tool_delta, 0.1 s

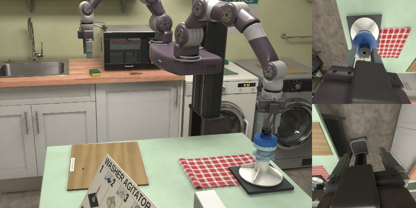R -339 404 1870, -1 100 0, -32 -1 95, 94. L 425 543 1263, 0 100 -1, -100 0 2, 47. Base. Camera 761, 1 34 94, 100 -2 0

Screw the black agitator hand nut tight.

R500500500500500500500 L500501500500499441500 B500500500
